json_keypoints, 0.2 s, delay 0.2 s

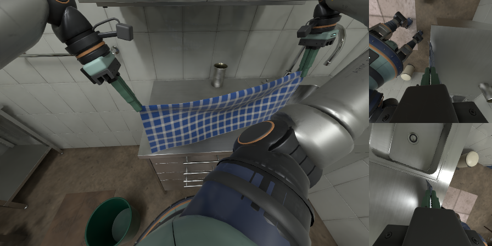R 61 -727 1162, -23 -2 -97, -84 51 19, 3. L 372 -173 1169, -27 -21 -94, 80 -59 -10, 2. Head -48 48. Camera 93 -63 1397, 45 -49 -75, -74 -67 0
{"right": {"points": [88.3, -725.2, 1278.7, 70.4, -732.9, 1159.7, 51.2, -721.3, 1164.1]}, "left": {"points": [404.1, -147.1, 1281.4, 380.7, -179.2, 1167.7, 362.7, -166.1, 1169.9]}, "head": [-0.839, 0.839]}

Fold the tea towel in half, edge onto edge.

{"right": {"points": [88.5, -721.4, 1282.3, 70.2, -729.8, 1163.4, 51.5, -718.4, 1167.6]}, "left": {"points": [404.5, -142.8, 1282.5, 381.1, -175.4, 1168.9, 363.3, -162.4, 1171.0]}}
